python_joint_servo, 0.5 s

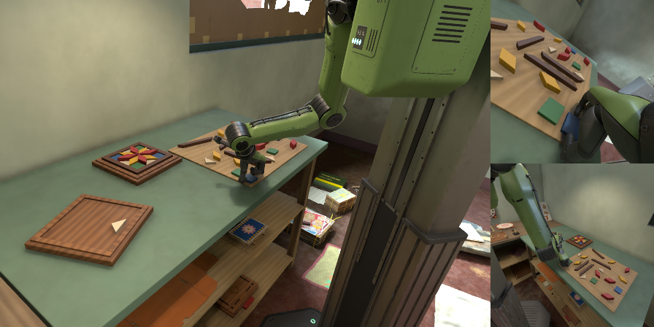R joints -19 22 98 -109 142, 199 -368 10, 0 1 -100, -78 -63 0, 21, tips 17 21 106, 17 71 107, 6 43 73, -10 40 65. Torso joints 870. Base. Camera 492 536 572, -25 -85 -47, -97 24 9
arm.servo_j([-0.323, 0.386, 1.716, -1.910, 2.486])
arm.gripper.move(0.021)
arm.move_thumb(0.017, 0.021, 0.106)
arm.move_index(0.017, 0.071, 0.107)
arm.move_middle(0.006, 0.043, 0.073)
arm.move_ring(-0.010, 0.040, 0.065)
torso.move(0.870)
base.move(0.000, 0.000, 0.000)

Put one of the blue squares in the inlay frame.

arm.servo_j([-0.331, 0.393, 1.757, -1.950, 2.491])
arm.gripper.move(0.006)
arm.move_thumb(0.017, 0.024, 0.105)
arm.move_index(0.018, 0.067, 0.107)
arm.move_middle(0.006, 0.044, 0.067)
arm.move_ring(-0.010, 0.040, 0.059)
